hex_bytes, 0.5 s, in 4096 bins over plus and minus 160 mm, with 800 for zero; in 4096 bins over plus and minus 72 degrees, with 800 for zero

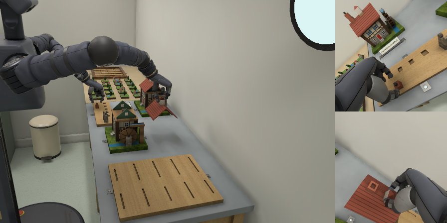R 1 441 1188, 2 100 0, 95 -1 31, 9, tips 15 29 124, 15 62 126, 6 44 67, -10 41 58, -21 40 53. L -379 585 1490, 0 100 -1, -95 0 -31, 19, tips 15 -23 125, 15 -70 125, 6 -43 74, -10 -40 66, -22 -39 59. Base. Camera 1499, 2 39 92, 100 -6 0

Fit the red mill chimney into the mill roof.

930290454807806809FFF8008008008008008008018027DA7F480B7E97FA80F7F5800800800800800800CE0800800800800800800800800800800800800800800800800800800
